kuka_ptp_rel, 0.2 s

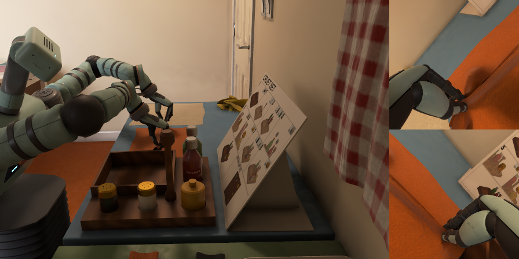R joints 135 35 -86 97 104 -100 125, 578 69 41, 0 0 -100, 100 0 0, 0, tips 13 32 105, 19 41 105, 2 41 105. L joints 116 99 -79 123 99 -77 78, 579 289 42, 0 -1 -100, -100 1 0, 0, tips 14 -31 105, 19 -41 105, 3 -38 105. Torso joints 46. Base. Camera 693 -913 482, 0 93 -37, 100 -1 -2

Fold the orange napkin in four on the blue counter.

R: PTP_REL {A1 2.28, A2 0.69, A3 1.01, A4 -0.67, A5 3.95, A6 -1.42, A7 -1.01}
R: GRIP(0.6)
L: PTP_REL {A1 2.45, A2 0.17, A3 1.52, A4 -0.81, A5 5.08, A6 -4.40, A7 -0.34}
